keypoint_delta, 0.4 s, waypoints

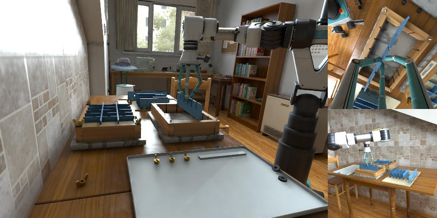R 112 164 801, 3 100 0, -97 3 -24, 9, tips 0 -7 200, 12 6 199, -11 6 199. Base. Camera 288, 1 26 97, 100 -5 0

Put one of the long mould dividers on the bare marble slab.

R500502500490500497507499501t500505499i499497499m502497499 B500500500
